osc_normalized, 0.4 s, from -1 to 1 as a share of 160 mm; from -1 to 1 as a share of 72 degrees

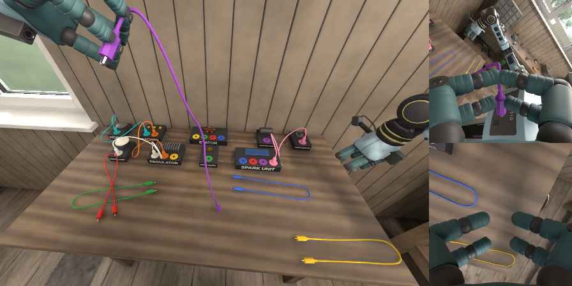R 483 -374 147, 17 6 -98, 34 -94 0, 22, tips 19 -19 109, 19 20 109, -19 19 109, -19 -20 109. L 343 115 496, -2 -95 -31, -68 -21 70, 0, tips 19 3 107, 19 -6 107, -19 -11 106, -19 11 106. Base. Camera 136 7 527, 73 6 -68, 8 -100 0

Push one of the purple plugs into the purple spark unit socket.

[0.000, 0.000, 0.000, 0.000, 0.000, 0.000, 0.60, 0.000, 0.000, 0.000, 0.000, 0.000, 0.000, 0.000, 0.000, 0.000, 0.000, 0.000, 0.000, 0.079, -0.090, -0.126, 0.004, -0.006, 0.004, 1.00, 0.000, 0.000, 0.000, 0.000, 0.000, 0.000, 0.000, 0.000, 0.000, 0.000, 0.000, 0.000, 0.000, 0.000, 0.000]
